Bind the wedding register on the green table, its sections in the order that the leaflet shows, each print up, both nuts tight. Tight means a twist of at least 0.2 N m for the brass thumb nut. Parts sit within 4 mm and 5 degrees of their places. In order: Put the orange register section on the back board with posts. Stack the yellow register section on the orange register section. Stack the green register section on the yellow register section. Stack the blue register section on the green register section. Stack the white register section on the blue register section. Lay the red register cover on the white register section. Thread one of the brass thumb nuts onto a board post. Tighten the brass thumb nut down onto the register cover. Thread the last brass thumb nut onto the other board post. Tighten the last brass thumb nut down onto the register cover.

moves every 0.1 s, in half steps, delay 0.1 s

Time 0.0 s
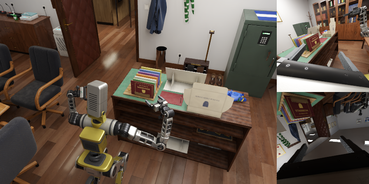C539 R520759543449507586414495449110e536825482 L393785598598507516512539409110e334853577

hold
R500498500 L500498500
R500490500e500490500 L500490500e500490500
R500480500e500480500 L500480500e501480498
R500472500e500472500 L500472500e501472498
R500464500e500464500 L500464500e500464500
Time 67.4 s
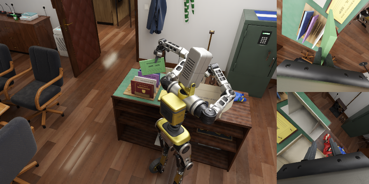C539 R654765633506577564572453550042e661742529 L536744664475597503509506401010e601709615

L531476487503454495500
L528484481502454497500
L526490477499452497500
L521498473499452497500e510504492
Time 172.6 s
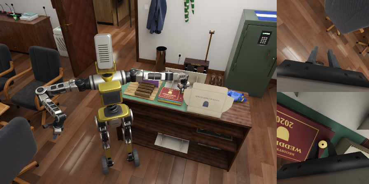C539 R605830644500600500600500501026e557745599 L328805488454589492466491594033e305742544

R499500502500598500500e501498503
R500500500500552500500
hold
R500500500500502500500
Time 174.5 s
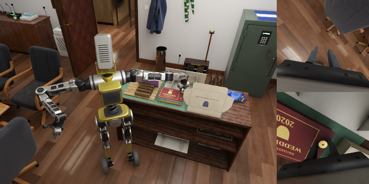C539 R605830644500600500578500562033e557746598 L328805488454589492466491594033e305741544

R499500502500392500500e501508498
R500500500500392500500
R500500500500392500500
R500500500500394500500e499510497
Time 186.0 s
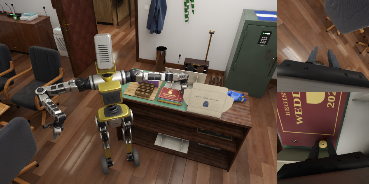C539 R605830644500600500536500593026e557746598 L328805488454589492466491594033e305741544

R500506500500620500500
R500506500500620500500e499494502
R499506502500622500500
R499506502502622501500
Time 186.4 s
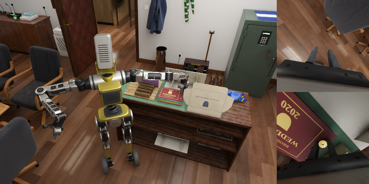C539 R605830644500600500595500531026e557745599 L328805488454589492466491594033e305741544

R499506502500610500510e499498502
R499506502500568500507
hold
hold
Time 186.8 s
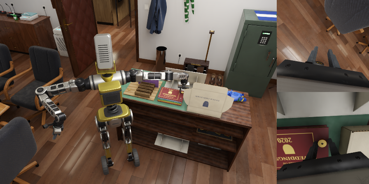C539 R605830643500600500598500481032e557745599 L328805488454589492466491594033e305741544

R499506504500492500500
R499506504500450500500
R499506504500406500500
R501506503500388500500e498508496
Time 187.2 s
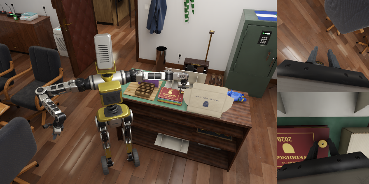C539 R605830644500600500598500518032e557745599 L328805488454589492466491594033e305741544

R500506500500398500468
R502506497500440500500
R501506498500480500500
R500506500
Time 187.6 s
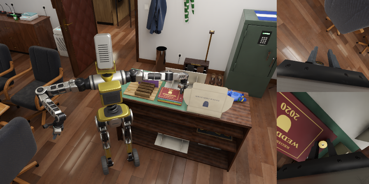C539 R605830644500600500579500561026e557746599 L328805488454589492466491594033e305741544

R500506500500498500500
hold
hold
R500506500500520500500
R500506500500542500500
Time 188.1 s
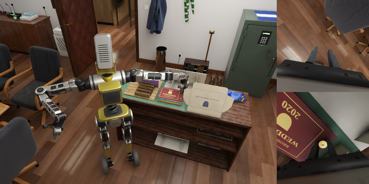C539 R605830644500600500582500558026e557745599 L328805488454589492466491594033e305741544

R500506500500552500500
R502502501500492500500
hold
hold
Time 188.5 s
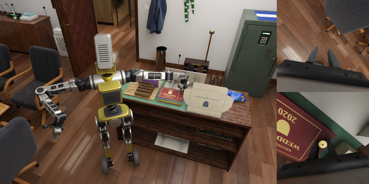C539 R605830644500600500585500553025e557745599 L328805488454589492466491594033e305741544

hold
hold
R502500501500530500500
R502500501500560500500e500502500
R502500501500574500500
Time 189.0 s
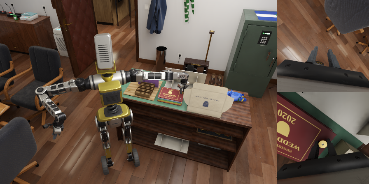C539 R605830644500600500596500528026e557745599 L328805488454589492466491594033e305741544

R502500501500576500500
R502498501500570500500
R502498501500560500500
R502498501501550498500
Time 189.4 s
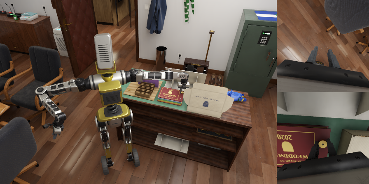C539 R605830644499600500599501485026e557744600 L328805488454589492466491594033e305741544

R502498501501540498500
R500498500500528500500e499502497
R500500500500518500500
R500500500500510500500
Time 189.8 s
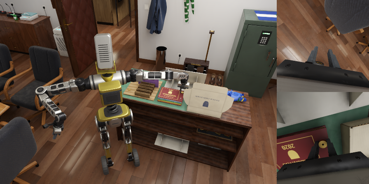C539 R605830644500600500593500463026e557744600 L328805488454589492466491594033e305741544

R500500500500506500500
hold
hold
R500500500500502500511
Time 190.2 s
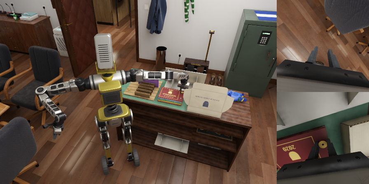C539 R605830644500600500592500462025e557743600 L328805488454589492466491594033e305741544

hold
hold
hold
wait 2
R500492500
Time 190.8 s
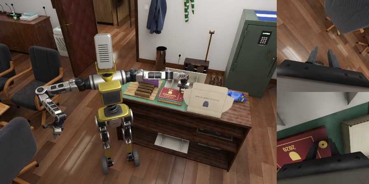C539 R605830644500600500592500461036e557743600 L328805488454589492466491594033e305741544

R497480501500498500504
R490468500497488501500
R476460503496472499500
R458460508492448497500e501484464
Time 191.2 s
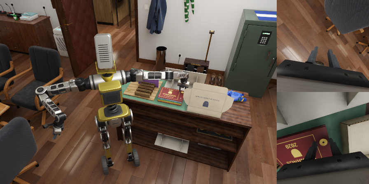C539 R602823645500600498596499471040e557741596 L328805488454589492466491594033e305741544

R440464510491428496500e498484464 Le499500502
R426472512489414495500e497480469
R416480512487406494500e497480473
R408486514488402496500e496482481
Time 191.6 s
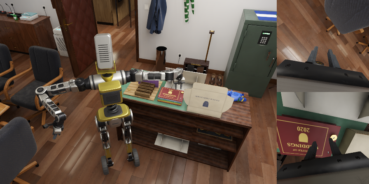C539 R589817647507600493597495525040e557737589 L328805488454589492466491594033e305741544

R403492513488402496500e498486489
R403496513488402496500e499492494
R404498516490404498500e500492500
R405500517490404498500e500492510
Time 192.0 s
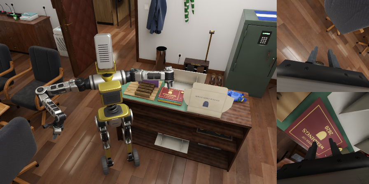C539 R565815650517598493544498590040e556734587 L328805488454589492466491594033e305741544

R407502518490402498500e502496518
R410504521490402498500
R412506525491402499500
R413508527490402498500
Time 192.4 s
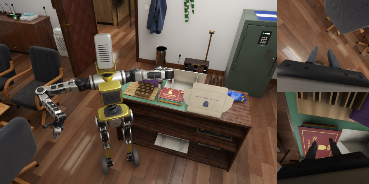C539 R548816654522598500479505598040e557733593 L328805488454589492466491594033e305741544

R416510530488404499500
R418512531488404499500
R418512531488402499500
R417512528488402499500
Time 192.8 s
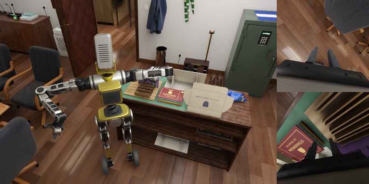C539 R529818661520598508418513556040e557735606 L328805488454589492466491594033e305741544

R417514528488402499500
R419514526490402498500
R421512523490402498500
R420510520488402499500
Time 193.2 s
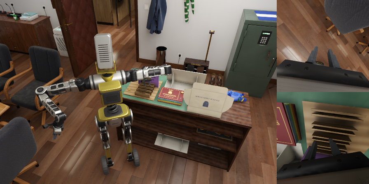C539 R511821667514598512403516483040e554741619 L328805488454589492466491594033e305741544

R419510519488402499500
R418510516488402499500
R420508513491402499500e468520560
R420508510491402499500e464512563
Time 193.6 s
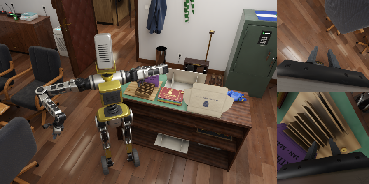C539 R493823671506599511442512420040e548747633 L328805488454589492466491594033e305741544

R419506512488402499500
R420508510488402499500
R424508508488406499500
R435516506491418499500
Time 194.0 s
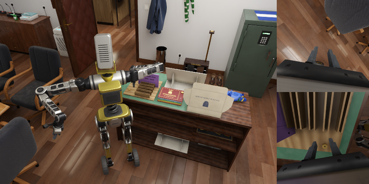C539 R475825674501600505513505401040e537751647 L328805488454589492466491594033e305741544

R449526506493436500500
R469536503496460499500
R484538501497480501500
R494530501499492502500
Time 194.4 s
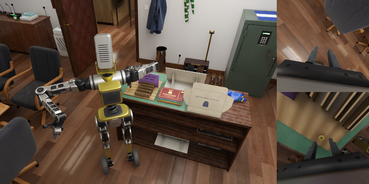C539 R465831675501600500552500415040e530755653 L328805488454589492466491594033e305741544

R500520500
hold
R500502500
hold
